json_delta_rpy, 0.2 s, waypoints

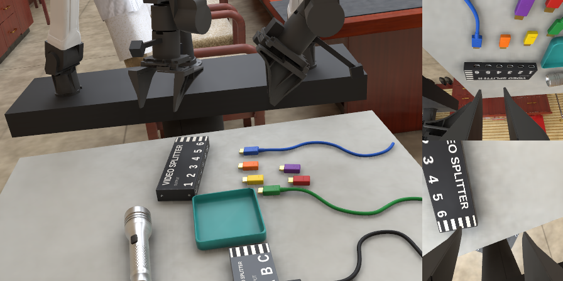R 322 -37 109, 15 -11 -98, -38 -92 5, 75. L 404 193 134, 0 -68 -74, 100 2 -3, 27. Camera 1270 110 513, -88 -5 -47, 1 99 -11

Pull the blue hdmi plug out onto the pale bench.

{"right": {"position": {"x": -0.5, "y": -2.1, "z": 0.7}, "rotation": {"roll": 0.0, "pitch": 0.2, "yaw": -0.6}}, "left": {"rotation": {"roll": 0.0, "pitch": 0.0, "yaw": -0.1}}}
